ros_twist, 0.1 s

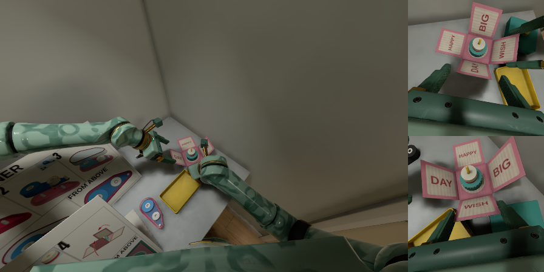R 416 -7 62, 52 20 -83, 35 -94 0, 83. L 468 116 108, 19 -51 -84, -94 -34 -1, 97. Base. Camera 133 -6 597, 64 -5 -77, -8 -100 0

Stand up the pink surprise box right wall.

right_twist: {linear: {x: 0.000, y: 0.000, z: 0.000}, angular: {x: 0.00, y: 0.00, z: 0.00}}
right_gripper: {position: 0.078}
left_twist: {linear: {x: -0.004, y: -0.001, z: -0.002}, angular: {x: 0.01, y: 0.03, z: -0.02}}
left_gripper: {position: 0.097}
cmd_vel: {linear: {x: 0.000, y: 0.000}, angular: {z: 0.00}}
